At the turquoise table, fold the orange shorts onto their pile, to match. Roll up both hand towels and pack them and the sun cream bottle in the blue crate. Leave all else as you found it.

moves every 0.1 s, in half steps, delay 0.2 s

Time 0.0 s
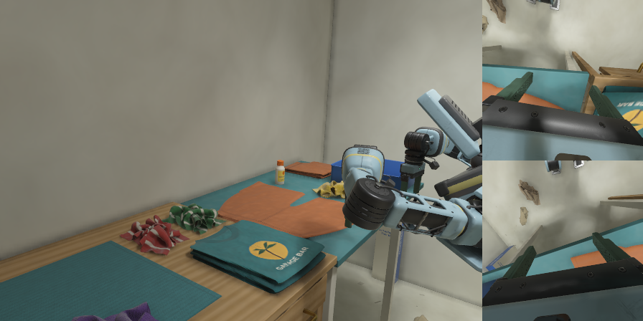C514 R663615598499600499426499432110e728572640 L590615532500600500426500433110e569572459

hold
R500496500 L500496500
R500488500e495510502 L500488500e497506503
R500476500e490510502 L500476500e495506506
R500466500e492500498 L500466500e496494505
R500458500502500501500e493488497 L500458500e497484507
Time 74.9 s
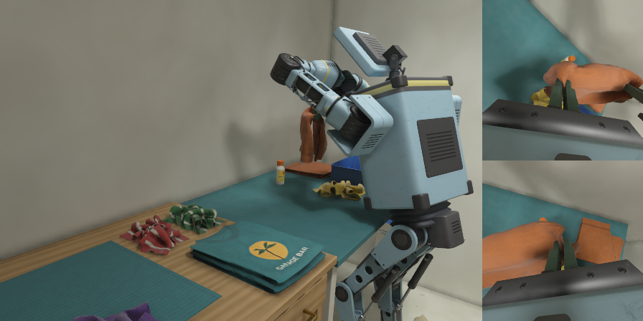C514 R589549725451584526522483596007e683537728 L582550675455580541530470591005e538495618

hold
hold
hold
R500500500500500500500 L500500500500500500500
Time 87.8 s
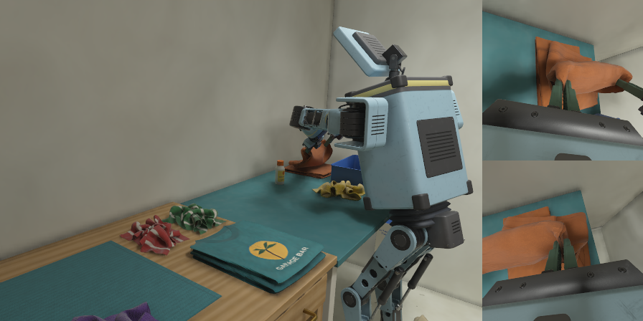C514 R627606798456582536563501577007e708564726 L594607758492572569576460551005e563546655

R524524480485496493500 L524524480489498491500
R524524480484498493500 L524524482489498491500
R524524482484498491500 L522526481487498490500
R521524483486496492500 L521524483487498490500
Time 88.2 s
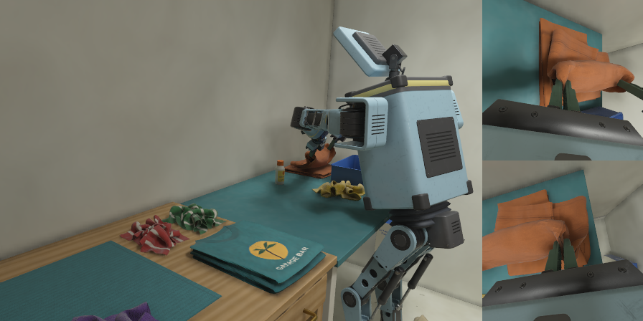C514 R632611794460588526561505579007e710565726 L599612754496578562573460555005e564547655

R518524484487496494500 L518522484491500491500
R517524486488498497500 L517524486492500494500
R517524486488498497500 L517524486492500494500
R517522486489498495500 L517522488492500494500
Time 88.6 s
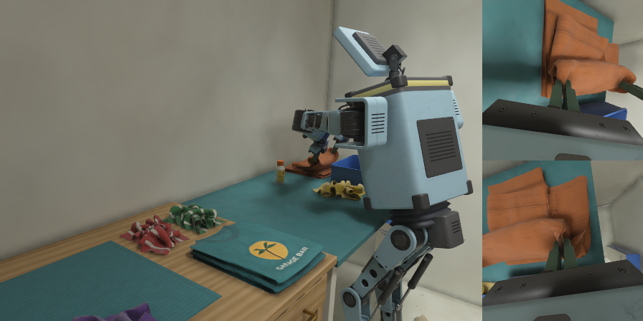C514 R637616790464592516560510579007e709565725 L604617750501583555570460559005e566550655

R515522487489498495500 L515524487492498494500
R512524488488498497500 L513526486493498492500
R512524488488498497500 L512524488493500492500
R511522490488498497500 L511522490492500494500
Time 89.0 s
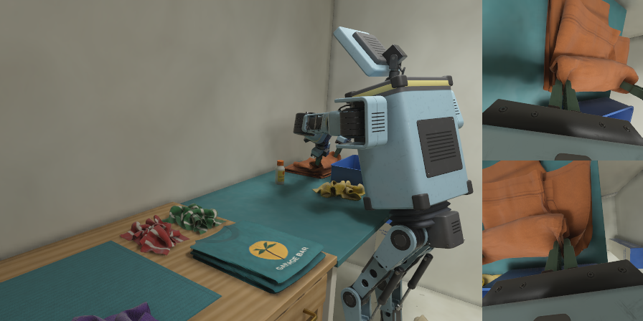C514 R640622788467594508559514579007e709566725 L607622748505586550568460562005e567554655

R507514494 L508514493
hold
L500500500498500499500
hold
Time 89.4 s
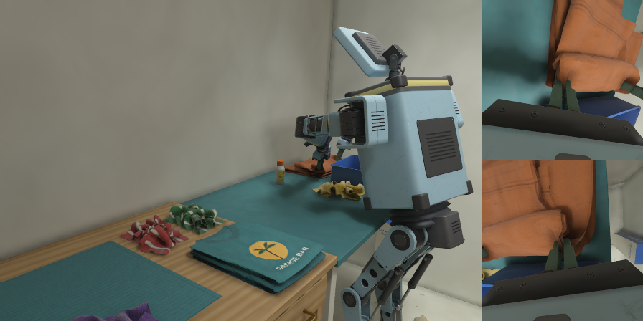C514 R642626786468595500558519579007e707567725 L609627746508588546566460564005e569557655

hold
hold
hold
hold
hold
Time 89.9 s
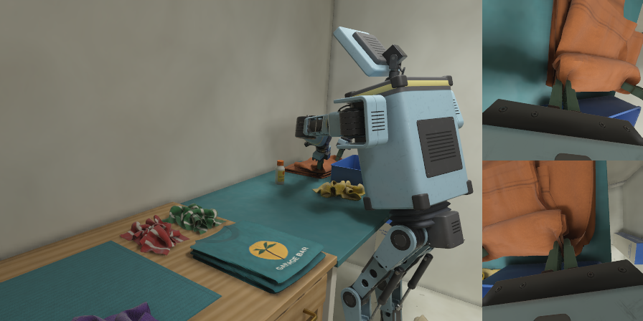C514 R642626786468595500558519579007e707567725 L609627746508588546566461564005e569557655

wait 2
R499506506494500493500 L495504502496500494500
R495510511491500487500 L491510505490500489500
R493510510489500486500 L488512503489500486500
R498508508491500487505 L489508499491500487510
R503502508495500491500 L491504496493500492507
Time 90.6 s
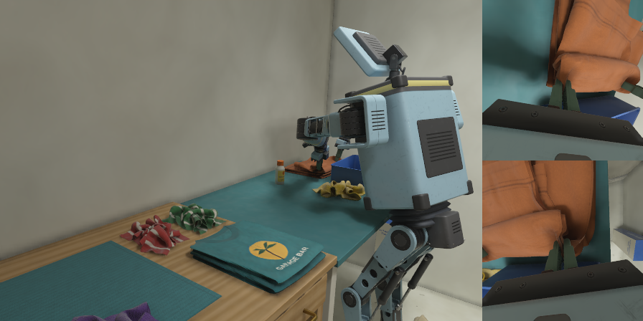C514 R641628787475597495560520578007e697565726 L608628746515590541563459566005e570559655

R507498510501502494516 L493502492496500498514
R506498511504502495500 L491498491
R506500511503500497512 L488498492500500500523e482490496
R507498510503500497500 L490496493
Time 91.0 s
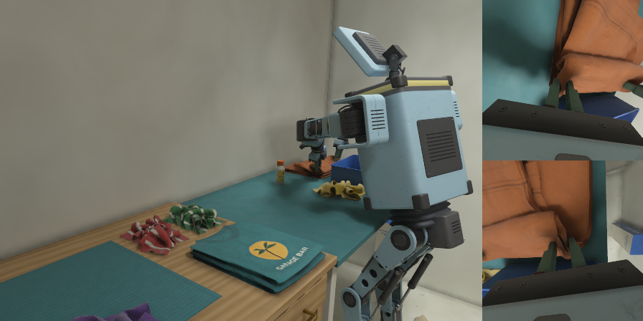C514 R642628789480598493561518577025e691563726 L607629745518591538562459567020e570560655

R508498510505500498500 L491496491
R511496514507502499500 L490498489501498503500
R512496517509502500500 L488496488502498505503
R513494519512502499500 L484494486504500506500
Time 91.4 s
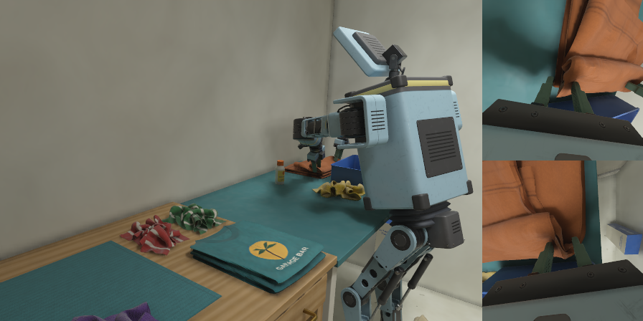C514 R644627792481598497562514578037e692562726 L604628743517591539562459567036e565558653

R512494517512500499503 L485492484503500508500
R513492515512502499500 L485492484503500508500
R508490512511502501500 L489488486504500506500
R505482509513502501500 L489482486504500506500
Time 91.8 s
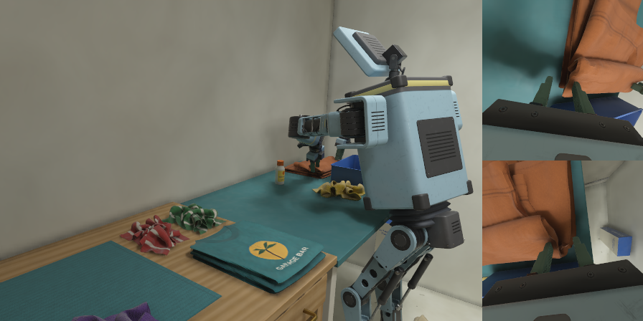C514 R646626795482598505562508578040e695562727 L601627741513590541564461567039e561556652

R500472504514502502503 L491474487506500507504
R502460501514502502500 L491460487505500509500
R502450496513502501500 L493448486505500509500
R502436495513504501500 L494436489507500508500e479450493
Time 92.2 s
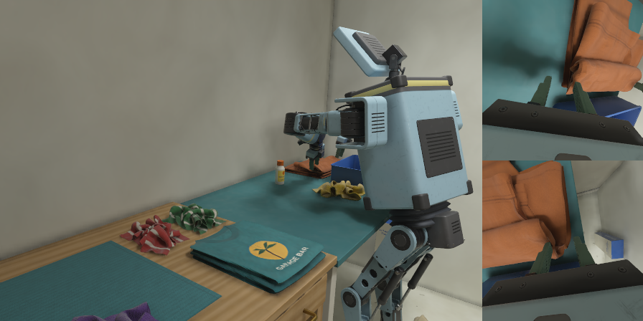C514 R647621797481597515564501577043e703562727 L599622738508589544566462565043e556552650

R501426494513504501500 L494428489507500508500
R498418490514502502500 L497418488506500507500
R497422488513502501503 L499420488504500506503
R498450490508502502500 L499448493503500503500
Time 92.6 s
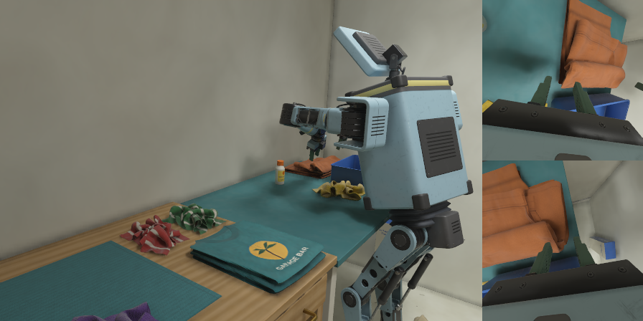C514 R647607795480595525565494575043e712559727 L598608735503587549568463563043e551543648

R499482497
hold
hold
hold
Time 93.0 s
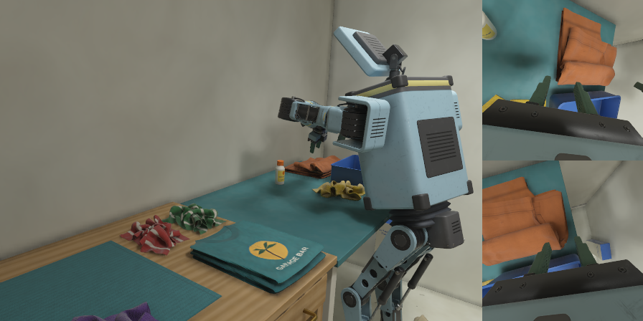C514 R647598794480593530566491574046e716555727 L597599734501587550569463563046e549536647

hold
L500500500 B500500505
B500500517
B500500535
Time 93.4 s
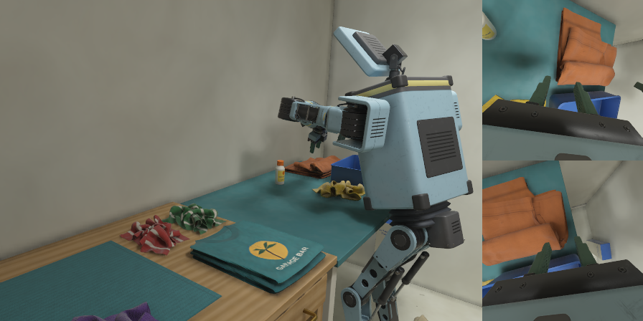C514 R646598794479593530566491575046e716555727 L597599734501587550568463563046e549536647

B500500551
B500500561
R500500500501500498500 B500500563
B500500560
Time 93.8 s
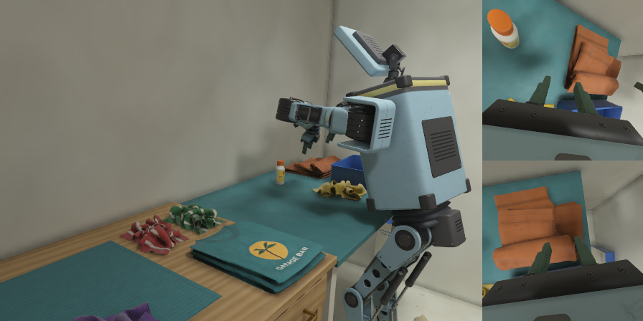C514 R620598791476593526555491583046e698555734 L580599725494587550559463572046e544536632

B500500551
B500500536
B500500517
hold
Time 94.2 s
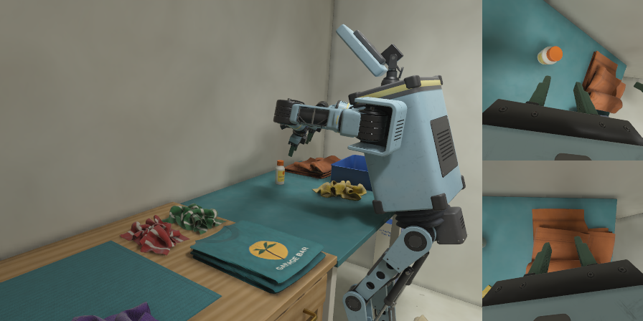C514 R592598784473593523542490590046e677555740 L562599712487587548548463580046e541536615

hold
hold
R498500499
hold
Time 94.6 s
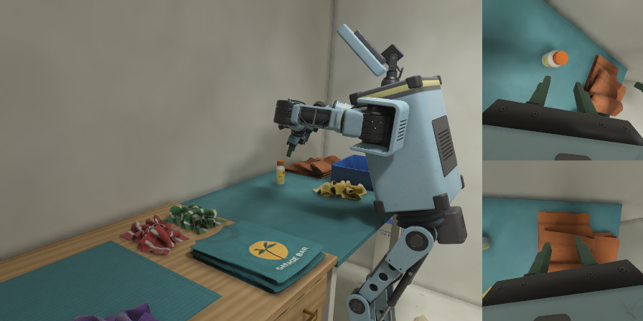C514 R591598784472593523541490591046e677555740 L562599712486587548547463580046e541536614

hold
hold
R510540502498510504500
R523578504497520507497
R526594505496524509500
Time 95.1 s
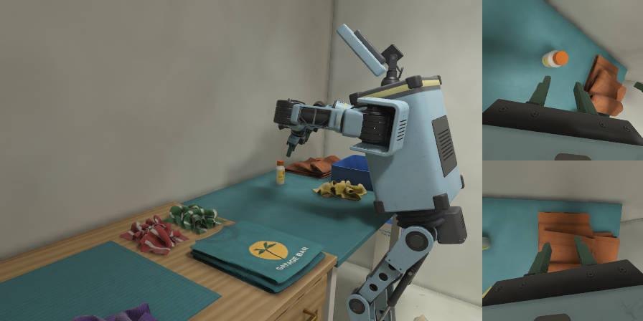C514 R591598783472593523541490591046e677555740 L561599712486587548547463580046e541536614

R522580506497524512500
R516570503495522511500
R510558502496520509500
R504546502498514505500
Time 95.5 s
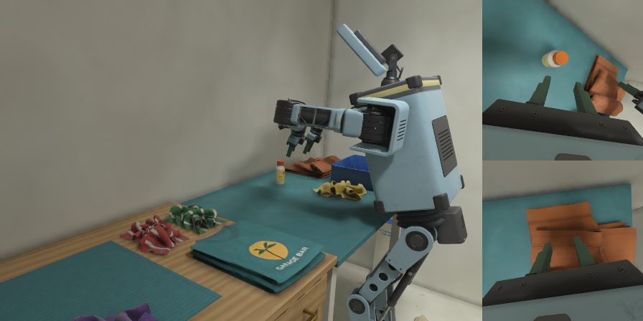C514 R596617784470592525557497582043e683564738 L562599712486587548547463580046e541536614

R500538500
R500530500
R502530501
R500524500
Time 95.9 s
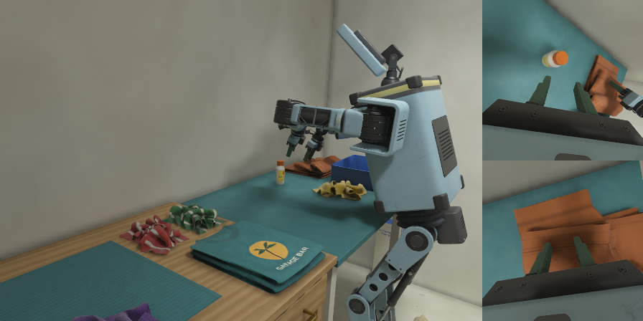C514 R597626785468591526564500577043e684567737 L561599712486587548547463580046e541536614

R500522500500500500497
R500516500500500500496
R500512500
R500508500500500500503
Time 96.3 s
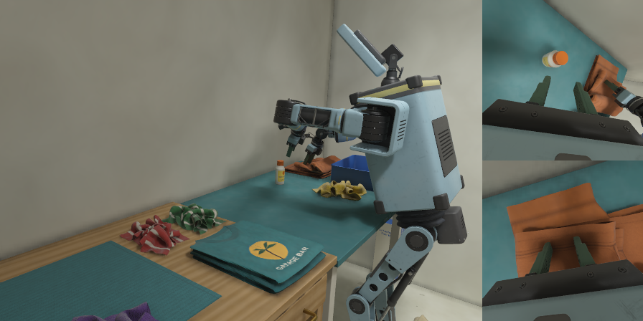C514 R597631785468591526564500577040e683569736 L561599712486587548547463580046e541536614

hold
hold
hold
hold
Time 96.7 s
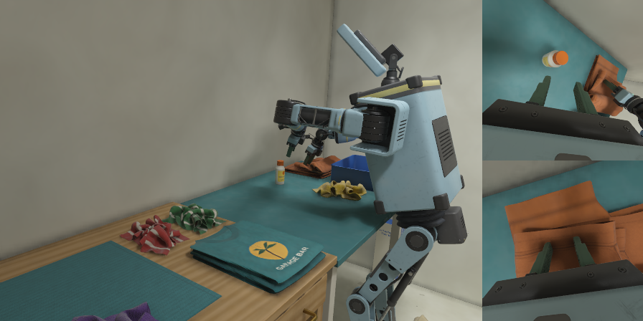C514 R597632785468591526564500577042e683570736 L561599712486587548547463580046e541536614

hold
R501504498501500498492
hold
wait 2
R502502501500500500493
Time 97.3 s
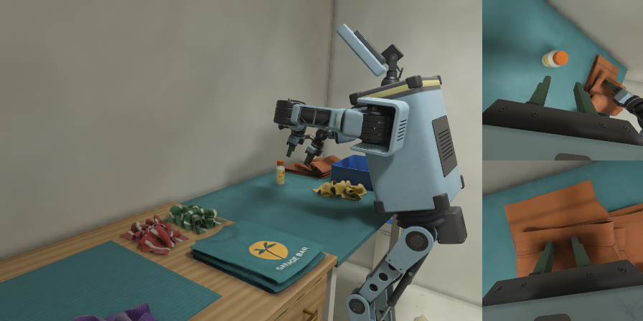C514 R597632784469591526564500577035e683570736 L562599712486587548547463580046e541536614

hold
R500504500
hold
R500502500498500499492
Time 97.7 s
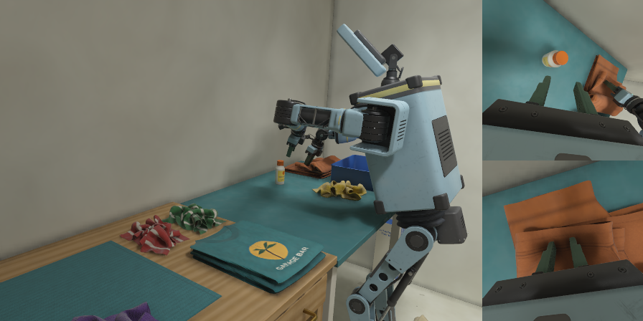C514 R597632785468591527564500577028e683570736 L561599712486587548547463580046e541536614

R500502500
hold
hold
R500502500500500500493
hold
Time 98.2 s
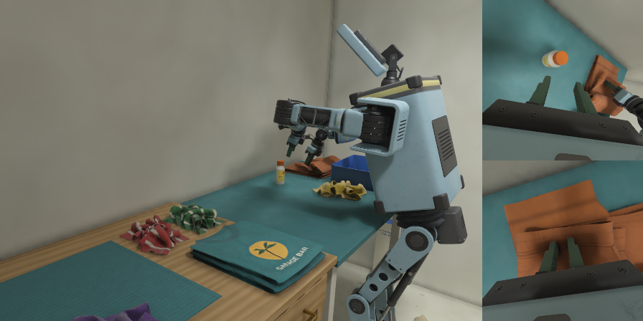C514 R597633785469591526564500577020e683570736 L561599712486587548547463580046e541536614

hold
hold
R500502500500500500493
R500502500500500500493
R500502500500500500495
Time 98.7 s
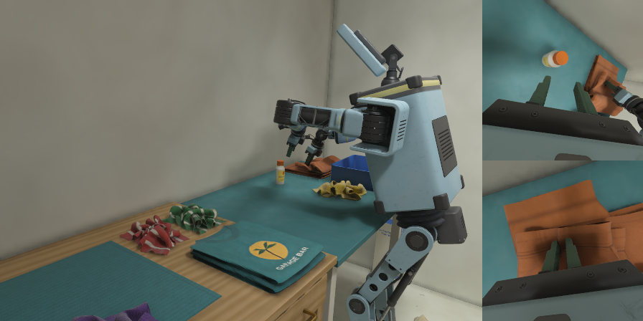C514 R597633784468591526564500577010e683570736 L561599712486587548547463580046e541536614

R500502500500500500495
hold
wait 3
R497492503
R493482506502500501500
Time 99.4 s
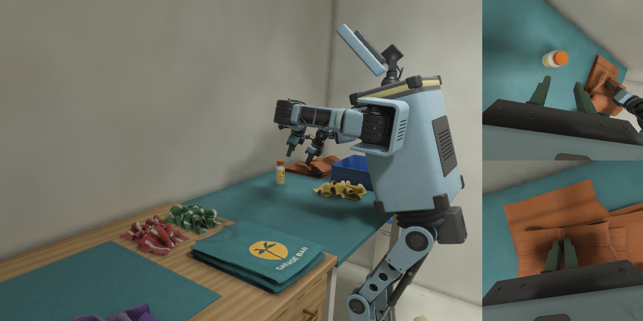C514 R597633784468591526564500577009e683570736 L561599712486587548547463580046e541536614

R490476507
R488478508501500503500
R486484507503500503500
R487490509
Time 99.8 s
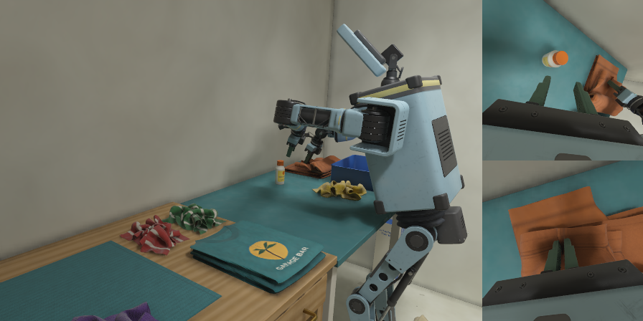C514 R596629785468591527564500577008e682569736 L561599712486587548547463580046e541536614

R487494509503498503500
R484496510505498504500
R484500510505498504500
R483500512505498502500
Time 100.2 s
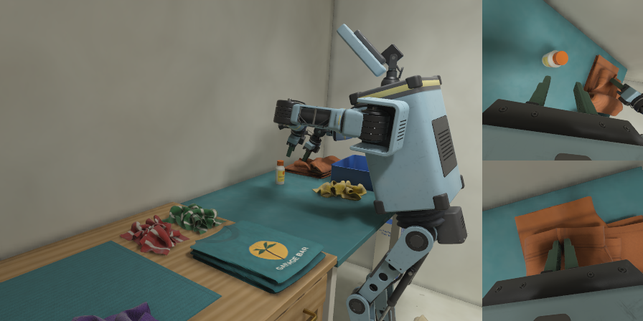C514 R593627787466590528563500577008e680568736 L561599712486587548547463580046e541536614

R481500513505498502500
R479502512505498504500
R478502514505498504500
R480502515506498505500
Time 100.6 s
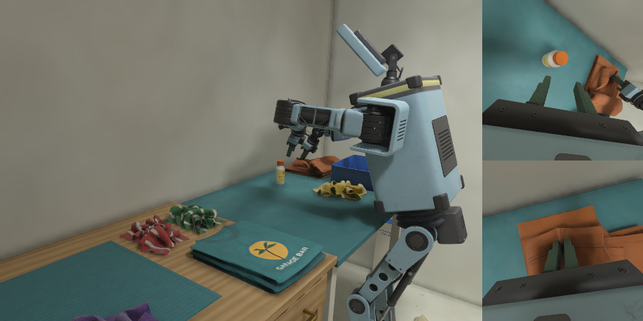C514 R588627790463587531562499578008e676569736 L561599712486587548547463580046e541536614

R477502516506496505500
R475504515505498502500
R475504517505498502500
R475506515505498504500
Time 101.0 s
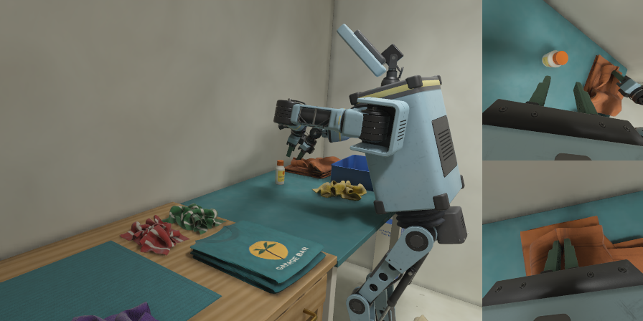C514 R584628793460585534561497579008e671570735 L562599712486587548547463580046e541536614

R486504511
R496502505
hold
R498500499
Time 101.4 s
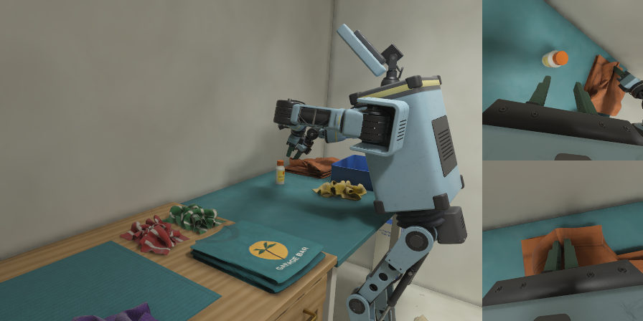C514 R580629796458584535560497580008e667570734 L561599712486587548547463580046e541536614

hold
R498502499
R499510502
R498518504500500500510 L500500500498498499500
R497514503500500500503 L501500494495492498500
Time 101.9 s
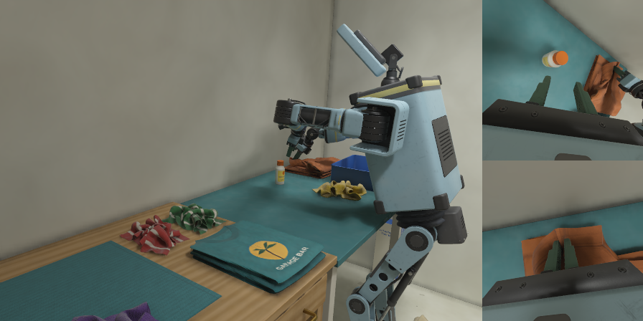C514 R580629795458584535560497580008e666570734 L561599712486587548547463580046e541536614

R499506502500500500505 L501500487490484493500
L504498477488480492500
R503500499500500500515 L504496471486480492500
L505494465486480492500
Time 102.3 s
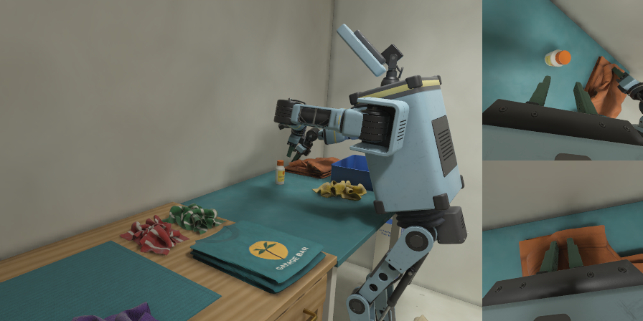C514 R580631796458584535560497580018e665571733 L562599710485589544541465584046e541536615

R500500500501500498515 L505494460488480492500
L506496459488480492500
L506496459487480490500
R503496499496500498500 L507498461489480491500
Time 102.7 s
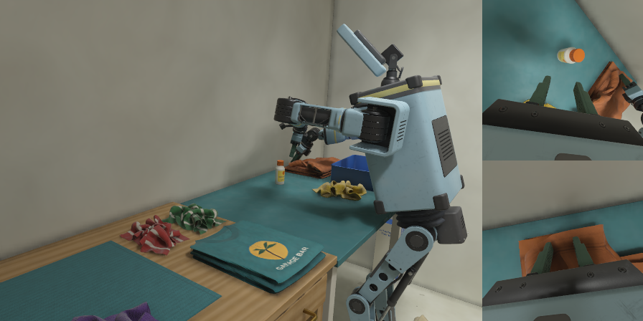C514 R580631796458584535560497580046e665571733 L563598703485593533526472592046e541534614

R506488496494502495500 L506498463493480492500
R510476493492504494500 L507498461494480493500
R514466489492504494500 L508498459495480491500
R521456488492502494500 L507498457495478491500e486490478
